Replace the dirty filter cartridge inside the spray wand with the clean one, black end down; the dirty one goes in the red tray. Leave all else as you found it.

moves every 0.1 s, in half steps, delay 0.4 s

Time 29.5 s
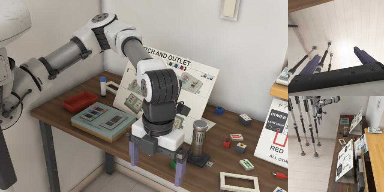C529 R508629396500600499584499446110e472570480

hold
B502497500
B505489500
B510479500
B514472500
B515470500
B513474500
B509482500
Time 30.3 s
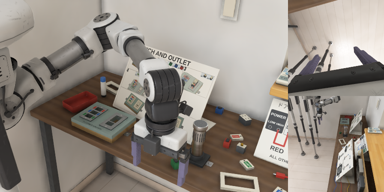C529 R511629396501600499584499446110e474570480

hold
hold
hold
hold
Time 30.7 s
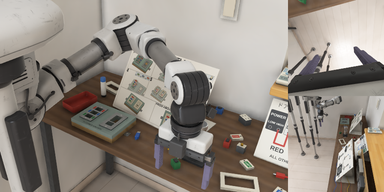C529 R524629394500600500584500446110e487570478

hold
hold
R500500504500502500500
R509502527500508500500
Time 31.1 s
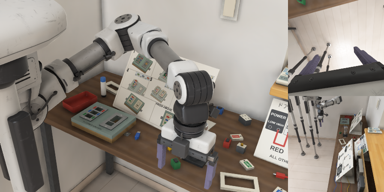C529 R525629394500600499584499446110e489570478

R517506554500518500495
R526510584500526500500
R532512600500532500493
R534512608500534500500
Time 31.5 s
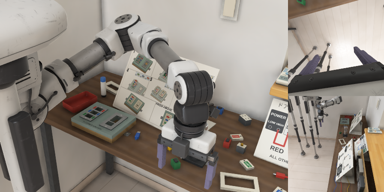C529 R525629395500600500583499445110e488570478

R534512608500536500500
R534512608500536500497
R534512608503536501494
R534512608503534501500
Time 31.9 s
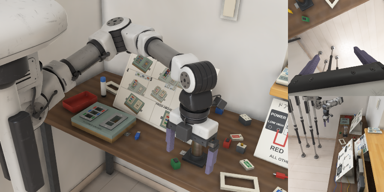C529 R531631413500600499571499429106e481575488

R534512608502534499497
R534512611500536500500
R534512608500536500497
R535512606502536499500
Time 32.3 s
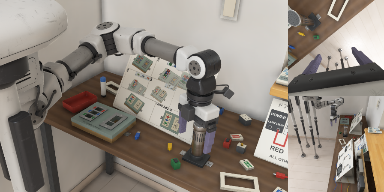C529 R538633436500600499550500413097e472582497

R533512602502534499500
R527508585502528499500
R518506560502520499500
R510502531
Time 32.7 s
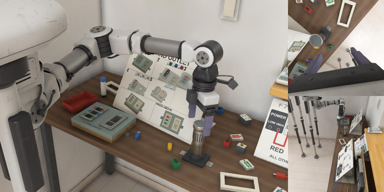C529 R544636460500600499526499404091e465586502

hold
R502500499500500500500
hold
R500500500
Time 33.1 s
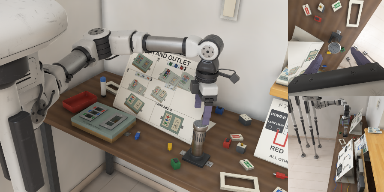C529 R549638476500600500508500400091e463589503

R500504500500502500492
R500522500500508500500
R500544500500514500484
R500562500500518500500
R500568500500522500479
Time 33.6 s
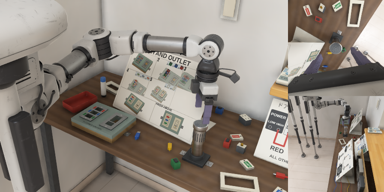C529 R549638476500600500508500400091e463589503

R500562500500520500500
R500546500500514500500
R498524501500508500500
R500508500
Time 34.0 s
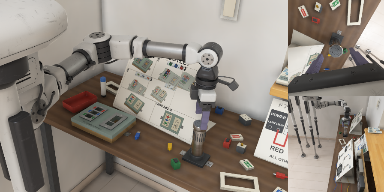C529 R549646476500600500499500400077e463593504

hold
R500500500500500500469
hold
hold
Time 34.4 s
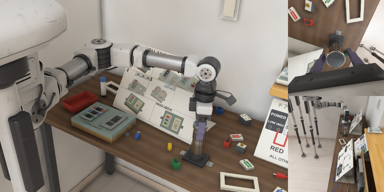C529 R549656476499600500488500401070e463598504

hold
hold
hold
hold
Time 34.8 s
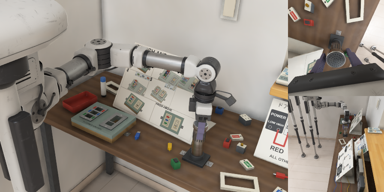C529 R549656476500600500488500401058e463598504

hold
R502500499500454500500
R502500499502410499500
R502498499502388499500
R502498499502386499500
R501498502502386499500e498502501
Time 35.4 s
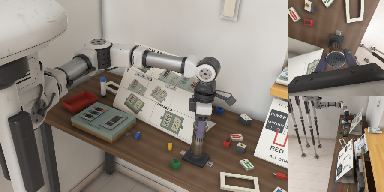C529 R549656476500600500491500400049e463598504

R501498502502386499500
R501498502503388501500
R501500502503388501500
R501500502503388501500
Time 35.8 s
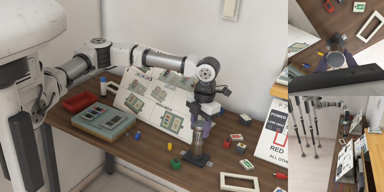C529 R549656476500600499564500424049e463597504

R501500502501388502500
R499500503501388502500
R499500503501386502500
R499500503501386502500
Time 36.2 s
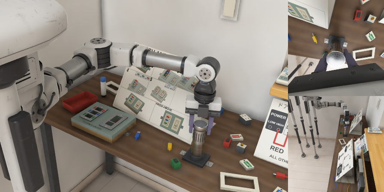C529 R550656476500600500600499495049e463597504

R499500503501388502500
R499500503501388502500e502500499
R498500501500388500500
R498500501500386500500
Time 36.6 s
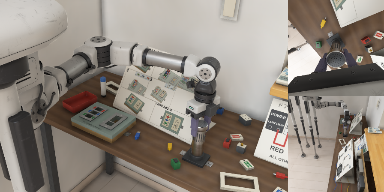C529 R550656476500600500572500569049e463596504

R496500502501386502500
R496500502501388502500
R496500502501388502500
R497500499501388502500
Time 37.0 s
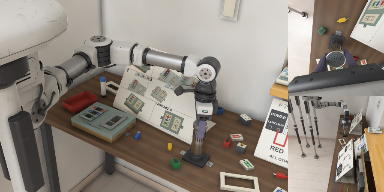C529 R550656476500600500499500600049e463595504

R497500499501388502500
R497500499501388502500e502498499
R497500499501388502500
R497500499501388502500
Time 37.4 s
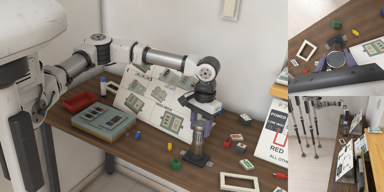C529 R550655476500600500426501568049e463594504

R497500499501388502500
R497500499501388502500
R499500498501394502510
R499500498501432502500
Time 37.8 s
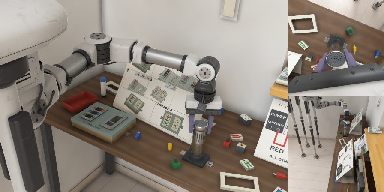C529 R550655477501600500400501493049e463593504

R499500498501474502500
hold
hold
hold
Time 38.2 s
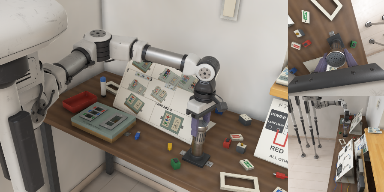C529 R549655476501600500433500426049e463590504

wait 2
R501500502500546500500
R501500502498590501500
R500500500498610501500
R500500500499612498500
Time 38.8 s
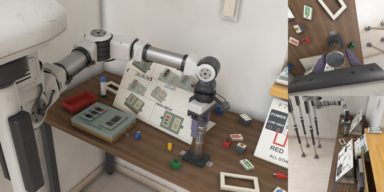C529 R549655476500600500437500423059e463590503

R500500500499612498500
R500500500500612500500e501516502
R500500500500612500500
R500502500500612500500
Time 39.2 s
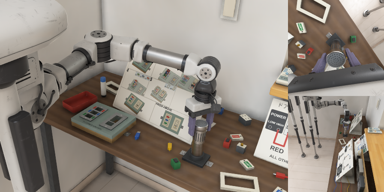C529 R549655476500600500407500464059e463591503

R500502500500612500500
R500500500500614500500
R500500500500614500500
R500500500498612501500
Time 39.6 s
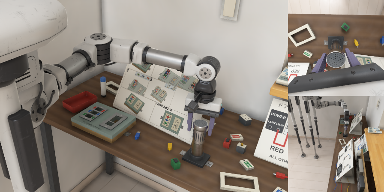C529 R550655476500600500410500543059e463593504

R500500500498612501500
R500500500500612500500
R500500500500612500500e498512501
R500500500500612500500
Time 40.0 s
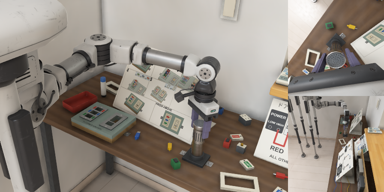C529 R549655476500600500470500595059e463594504

R500502500498612501500
R500500500498612501500
R500500500500612500500
R500500500500612500500
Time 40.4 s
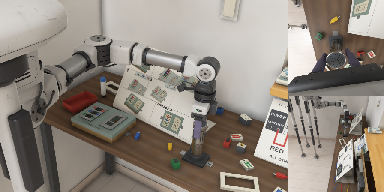C529 R549655476500600500549500587059e463595504

R500500500500612500500
R500500500498606501500
R500500500498568501500
R500500500500526500500
